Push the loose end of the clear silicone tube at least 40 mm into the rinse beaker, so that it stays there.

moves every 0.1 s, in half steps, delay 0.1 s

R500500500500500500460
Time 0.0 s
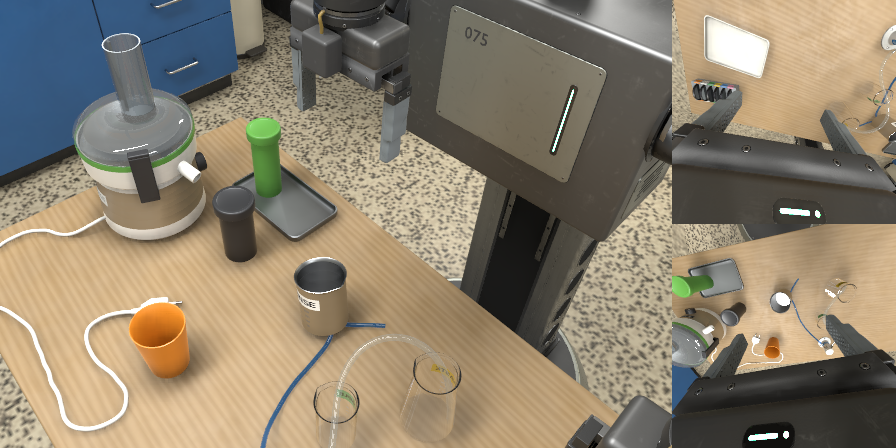C546 R504606382500600500570500429110e472539436 L554626286500600500430500571110e612555305

R502502499500508500460
R504508495499520498460e505494504
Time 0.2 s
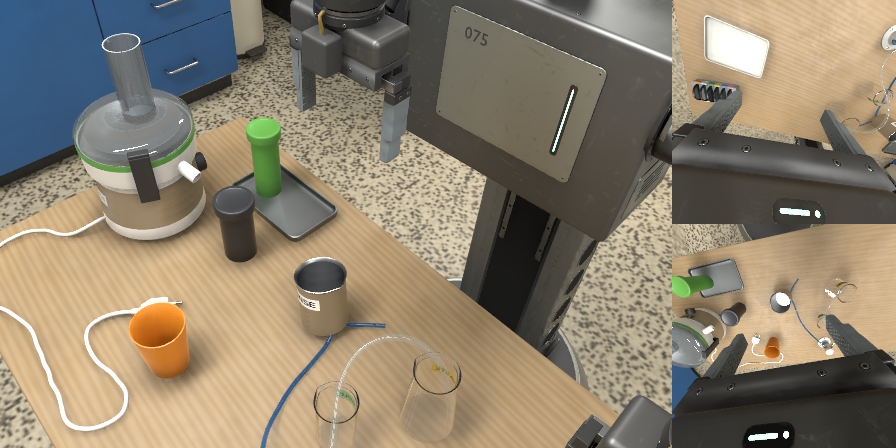C546 R504606382500600500570500428103e472539436 L554626286500600500430500571110e612555305

R508516490497544499460e511486509
R510524483496568498460e520482511
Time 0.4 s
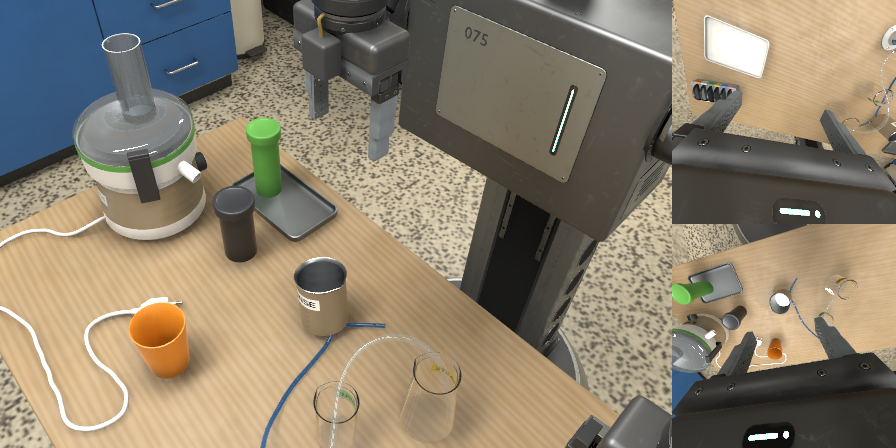C546 R505608381500600499559499419067e473538437 L554626286500600500430500571110e612555305

R514530478495586496469e518486505
R516532474493596497500e507504488
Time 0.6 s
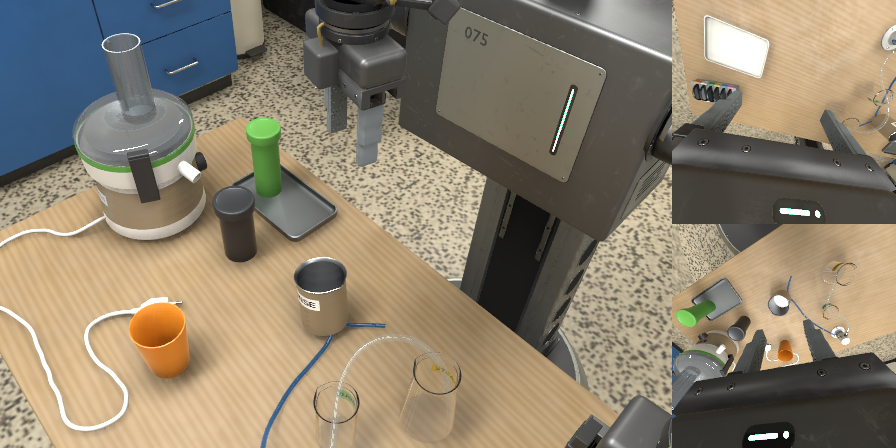C546 R506610379501600498540498408046e474537437 L554626286500600500430500571110e612555305

R516534474493600497500e493520471
R516536474494600495500e486530466
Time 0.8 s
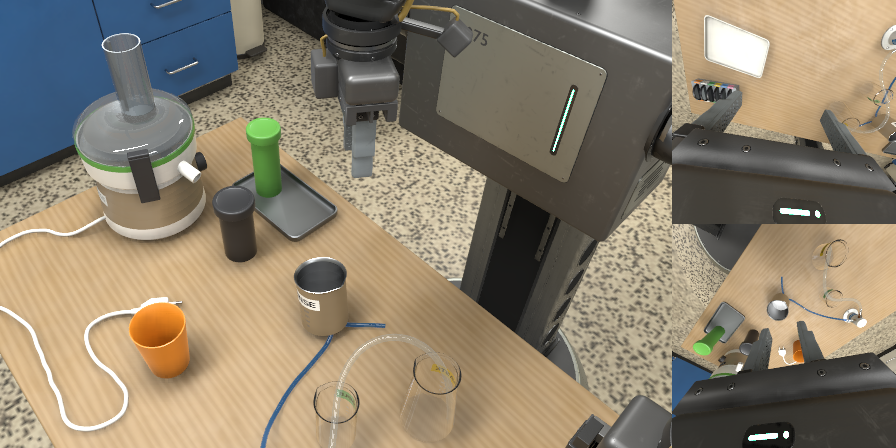C546 R508613377500600496507496400036e476537436 L554626286500600500430500571110e612555305

R515534475494600495500
R515534475494600495500e501516473
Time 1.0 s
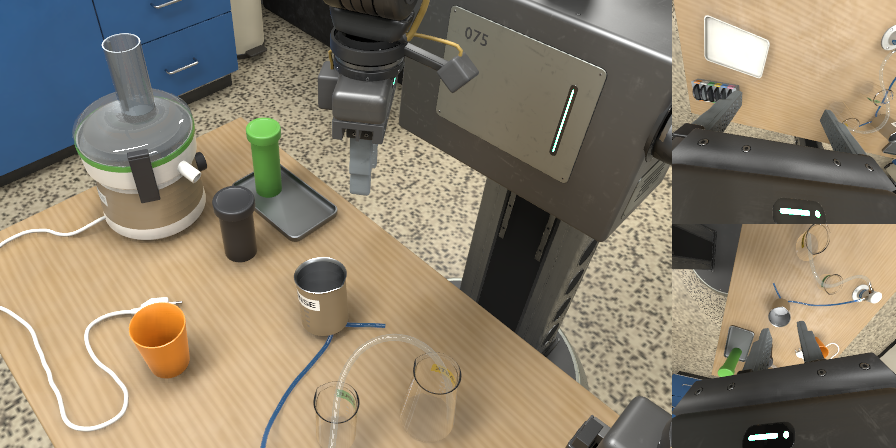C546 R509617374500600494472494404036e475540432 L554626286500600500430500571110e612555305

R516534474493600493500e505512475
R518534476494600492500e500520471
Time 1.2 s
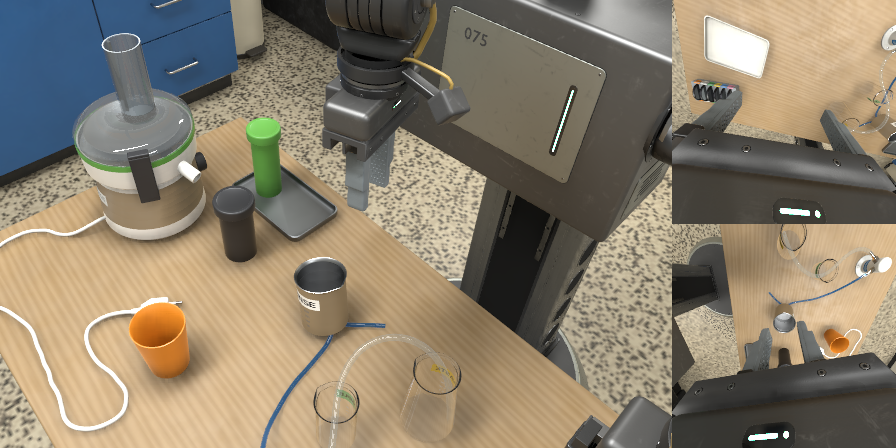C546 R510620371500600492440493420036e474542429 L554626286500600500430500571110e612555305

R518534476493600490500e495530467
R514534474493600490500e495532465
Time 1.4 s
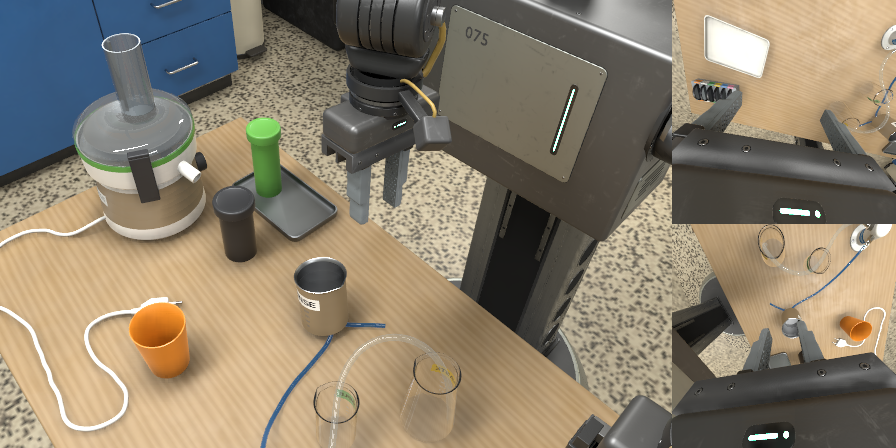C546 R512624369499600490416494445036e475544426 L554626286500600500430500571110e612555305

R516534474492600488500e496532466
R516534474494598487500e498532465
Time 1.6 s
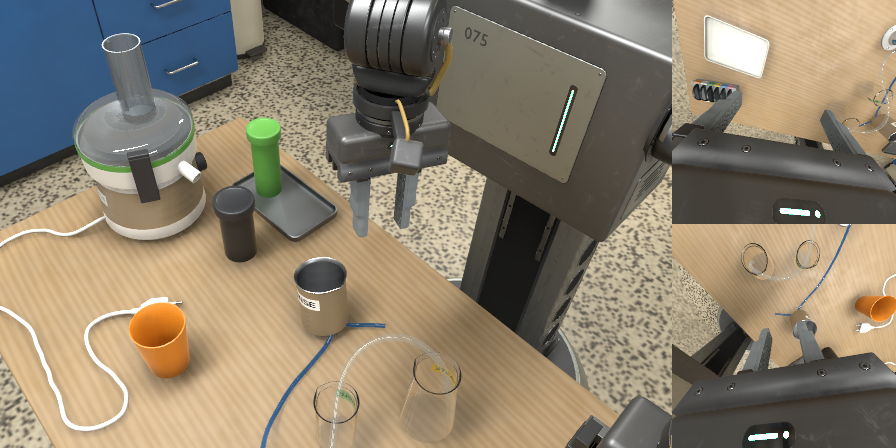C546 R514627366499599488403496478036e474547423 L554626286500600500430500571110e612555305

R518536476493598486500e502528467
R515534475493598486500e510514476
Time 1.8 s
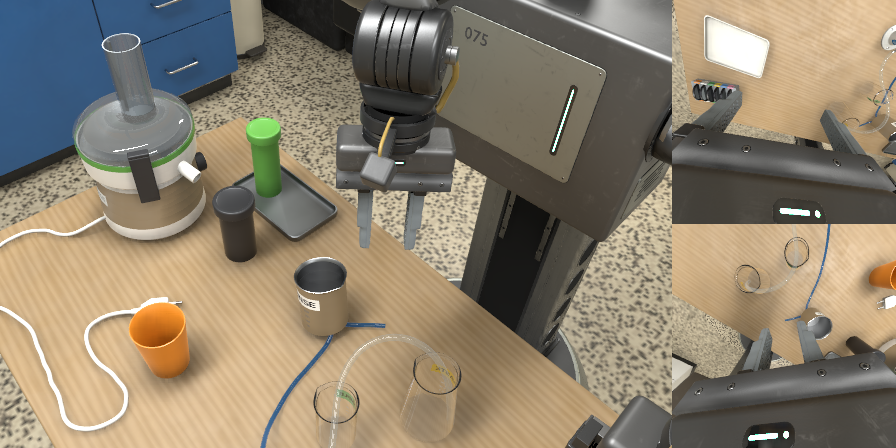C546 R516631364499599486401501512036e474550419 L554626286500600500430500571110e612555305

R515534475493600486500e513516477
R515534475493598483500e510524472
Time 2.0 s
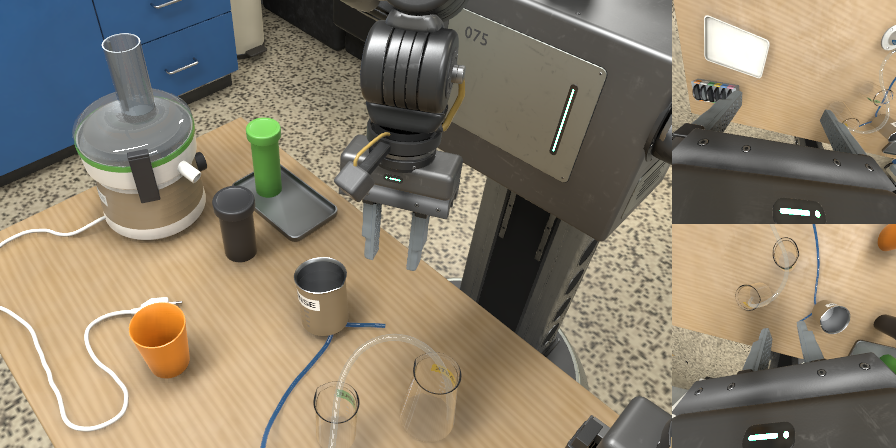C546 R517635361499599484411506546036e475552416 L554626286500600500430500571110e612554305

R518534476493598483500
R516534474492598481500
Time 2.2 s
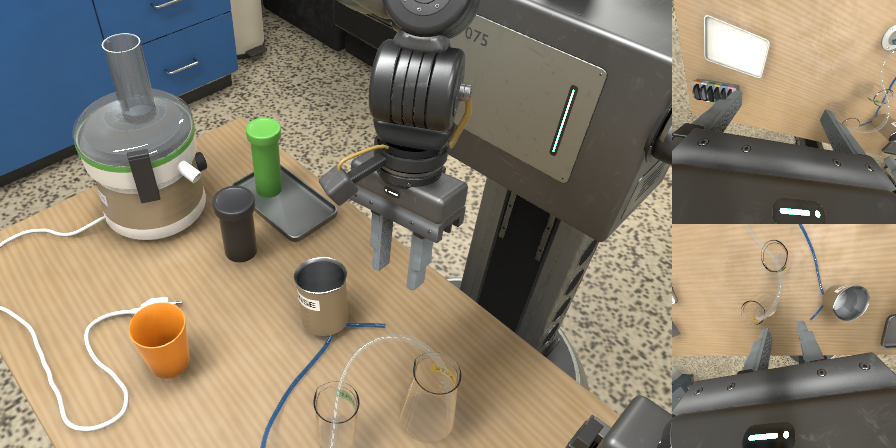C546 R519638358499598482432513573036e476555413 L554626286500600500430500571110e612555305

R515532475490596482500
R514532478492592484500e510530472
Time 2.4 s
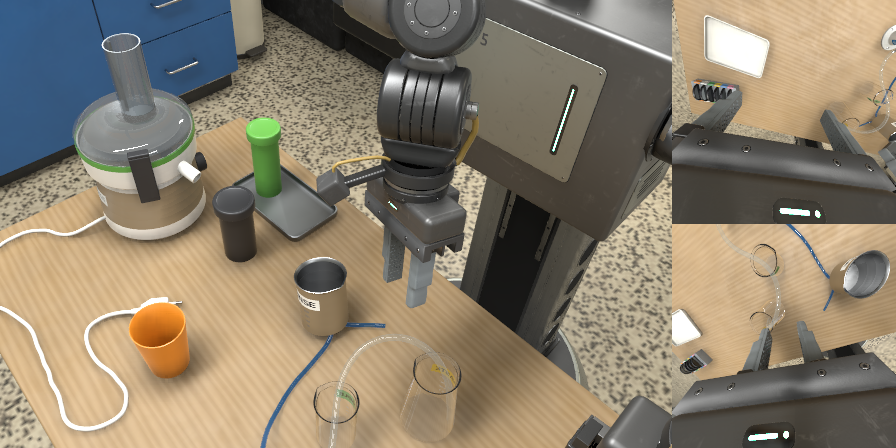C546 R521643355498598479470519593036e477560408 L554626286500600500430500571110e612555305

R512526482493574486500e519508482
R510518486495552489500e518498490
